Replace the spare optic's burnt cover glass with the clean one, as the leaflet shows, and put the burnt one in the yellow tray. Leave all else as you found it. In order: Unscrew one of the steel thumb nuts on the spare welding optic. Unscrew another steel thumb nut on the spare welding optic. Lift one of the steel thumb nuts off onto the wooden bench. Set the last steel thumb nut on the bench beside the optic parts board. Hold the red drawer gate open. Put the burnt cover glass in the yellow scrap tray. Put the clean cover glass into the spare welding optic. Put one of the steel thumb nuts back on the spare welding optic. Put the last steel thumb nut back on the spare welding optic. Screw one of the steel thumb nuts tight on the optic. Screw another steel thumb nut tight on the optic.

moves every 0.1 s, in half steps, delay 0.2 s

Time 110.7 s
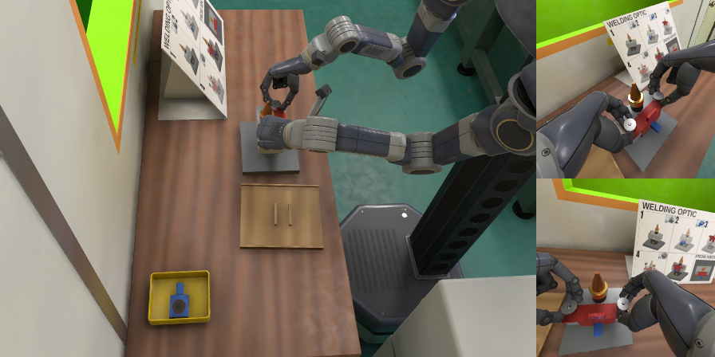C556 R517738471486590459406500533022t514528624i523566625m505565624r490543556l478542551e607736517 L519738444514590541594501466018t512471624i524434626m505441624r490458556l478458551e602728428

R517438526510488503500t501477501i501523501m501523501r500498506l501498506 L523438475491492505500t502522500i500479499m501473500r500501507l501502506
R524446533515482504500t500475501i500522501m501526501r500499504l500499504 L536442465485490508500t501526501i500476500m501474501r500501506l500501504
R529464539519478506500t500482500i500516500l500500503 L547460456481486511500t501520501i500482500m501482501l500500502
R534474542521476507500r500500502l500500502 L554472453477484513500i500490500r500500502l500500502
R534478542523476507500e514498518 L554474453476484515500r500500502
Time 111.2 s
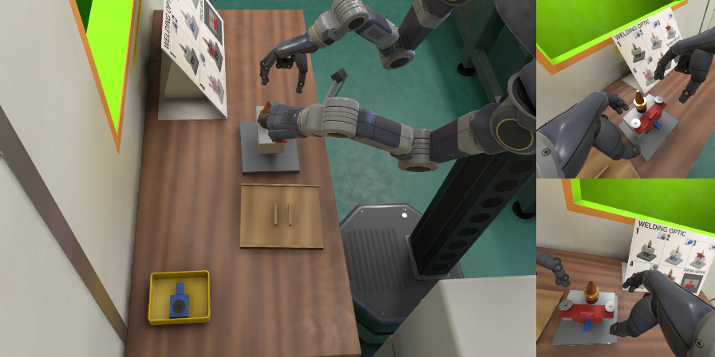C556 R521725478487593465403495524080t515499625i524594626m506594626r490540562l478540556e599733523 L524725439507594534596503472078t514499625i524407626m506407625r490460563l478460556e601727429

R534480542523476505500r500500502e513496521 L553474455476486513500r500500502
R534480542521476505500r500500502l501500501e514498518 L553476455477486513500l501500501
R532480542521476505500r500500502 L551478457477484513500
R532480542521476507500 L549480457477486513500l500500501
R533480540521476507500l500499501 L542482464481488511500l500501501
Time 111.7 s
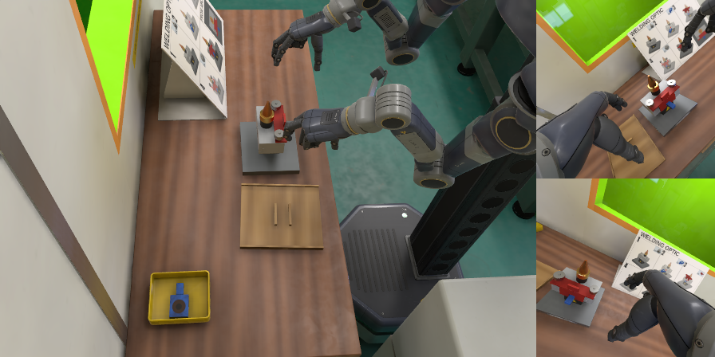C556 R530720490487597482401486499090t515494625i524599626m506599625r490540565l478540558e604733527 L538718425490599513598512485090t515506625i524401626m506401626r490460566l479460558e611732422

R533482538521478505500 L531486474487492506500
R526484533517482504500 L518492486492496503500
R517488524512486502500
R510494513508492501500 L502500498
R507496505
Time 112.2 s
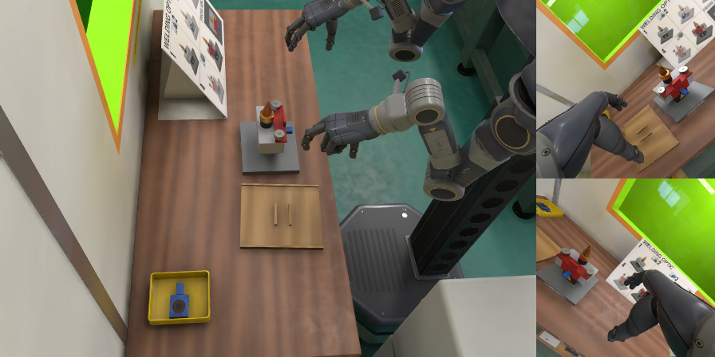C556 R537715501483598497404483476090t515494625i524599626m506599625r490540566l478539559e608733530 L546714418482598499598517491090t515506625i524401626m506401626r490460566l479461559e617735417

R504498499
hold
hold
hold
hold
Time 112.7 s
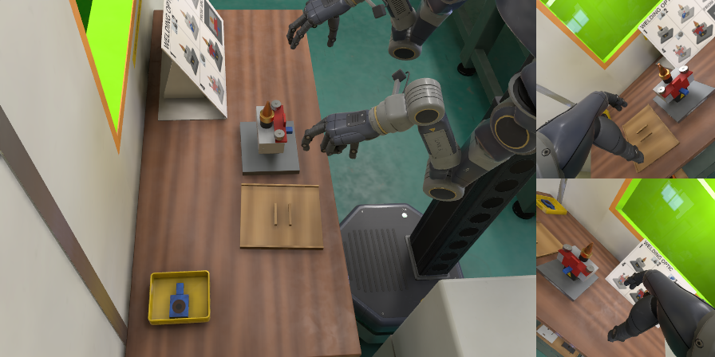C556 R538714502483599499405483474090t515494625i524599626m506599625r490540566l478539559e608732532 L546714418483598499598517491090t515506625i524401626m506401626r490460566l479461559e617735417

hold
hold
hold
hold
hold
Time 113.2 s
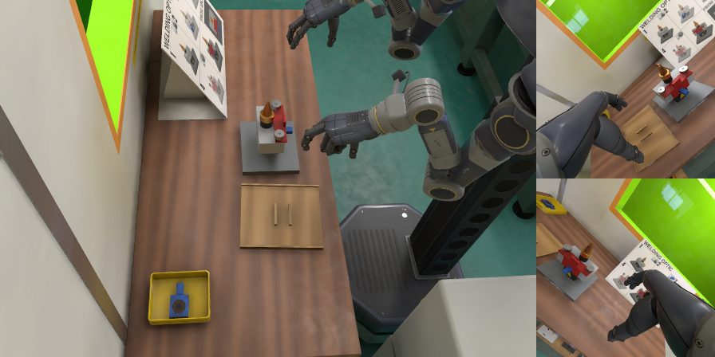C556 R538714502483599499405483474090t515494625i524599626m506599625r490540566l478539559e608732532 L546714418483598499598517491090t515506625i524401626m506401626r490460566l479461559e617735417

hold
hold
hold
hold
hold
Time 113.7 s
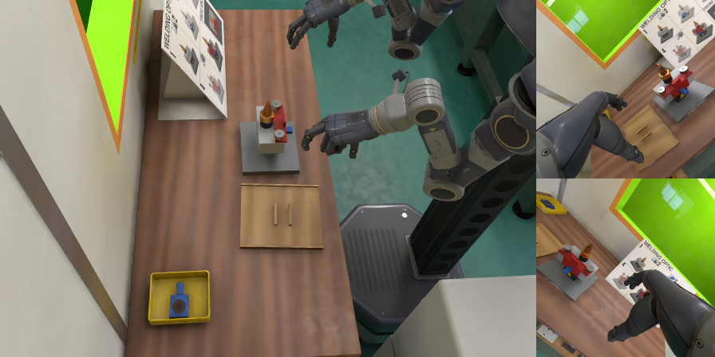C556 R538714502483599499405483474090t515494625i524599626m506599625r490540566l478539559e608732532 L546714418483598499598517491090t515506625i524401626m506401626r490460566l479461559e617735417

done
